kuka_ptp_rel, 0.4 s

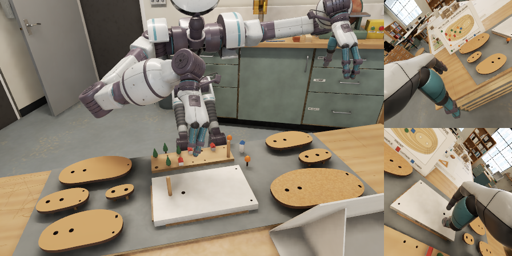R joints 108 35 -58 104 -140 98 -133, 842 -131 931, 5 -17 -98, 100 1 5, 14, tips 22 34 153, 23 83 155, 9 54 93. L joints 76 92 -17 122 84 -77 32, 605 474 1041, 0 0 -100, -100 0 0, 119, tips 21 14 152, 30 -130 154, 6 -130 154. Torso joints 281. Base. Camera 1501 -213 1393, -85 10 -51, 15 99 -6

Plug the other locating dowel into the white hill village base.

R: PTP_REL {A1 5.05, A2 -2.57, A3 -10.01, A4 4.84, A5 3.30, A6 2.35, A7 11.79}
R: GRIP(13.8)
L: PTP_REL {A1 -0.05, A2 -0.06, A3 -0.04, A4 -0.04, A5 -0.07, A6 0.01, A7 -0.01}
